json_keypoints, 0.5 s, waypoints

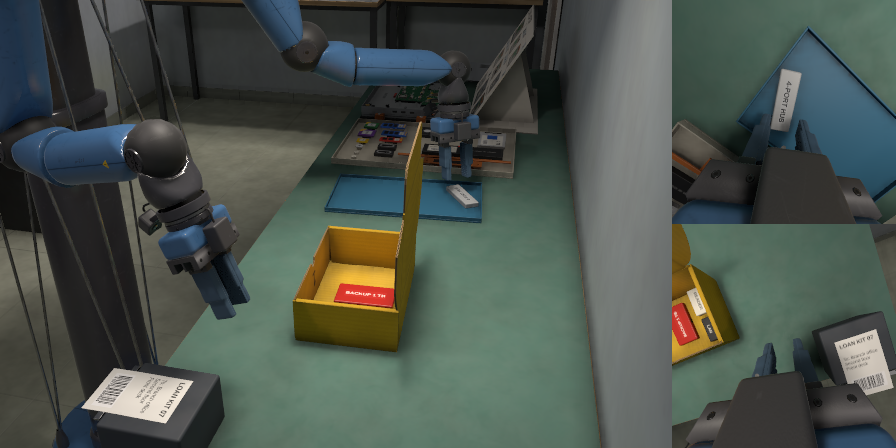R 404 -270 144, 39 0 -92, 0 -100 0, 27. L 526 454 55, 14 -15 -98, -75 -66 0, 37. Base. Camera 841 -891 657, -36 80 -47, 92 40 -2
{"right": {"points": [357.7, -270.2, 254.6, 403.9, -246.9, 143.8, 403.9, -293.5, 143.8]}, "left": {"points": [509.3, 472.7, 172.2, 504.8, 435.2, 54.7, 547.7, 473.1, 54.9]}, "base": [0.0, 0.0, 0.000]}

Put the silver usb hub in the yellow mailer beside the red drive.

{"right": {"points": [358.0, -270.2, 254.4, 404.2, -246.9, 143.7, 404.2, -293.5, 143.7]}, "left": {"points": [519.0, 466.7, 137.6, 520.0, 434.6, 20.3, 550.6, 460.7, 20.3]}, "base": [0.0, -0.2, 0.000]}
